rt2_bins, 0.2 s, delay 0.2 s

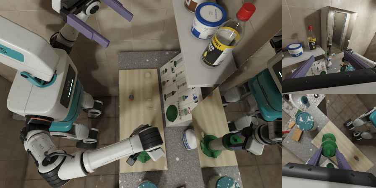R 539 -259 276, 0 0 -100, -66 75 0, 53. L 421 28 669, 85 -43 -32, -38 -90 19, 128. Base. Camera 497 -325 1048, 1 38 -93, 100 6 3

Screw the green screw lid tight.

0 128 128 128 128 128 128 124 128 128 128 128 128 128 0 128 128 128
